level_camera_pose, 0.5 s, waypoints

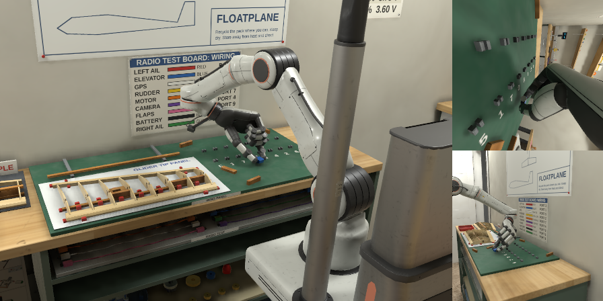R 131 628 1415, 50 62 -60, 76 2 65, 7, tips 21 46 177, 22 86 179, 9 62 98, -14 58 87, -30 57 79. Camera 669, 2 40 92, 100 -4 0
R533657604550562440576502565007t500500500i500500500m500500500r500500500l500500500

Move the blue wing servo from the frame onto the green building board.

R533657604550562440576502565000t500506498i501495498m500499501
